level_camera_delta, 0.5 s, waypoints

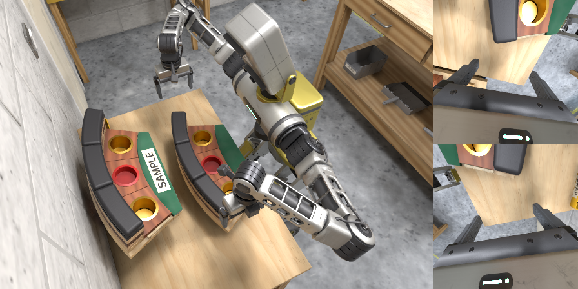R -158 860 867, 0 100 0, -90 0 -43, 110. L 70 846 369, 0 100 1, 88 0 48, 109. Base. Camera 1052, 0 81 58, 100 0 0

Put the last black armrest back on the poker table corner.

R500500500 L521513477500506499501 B500500500
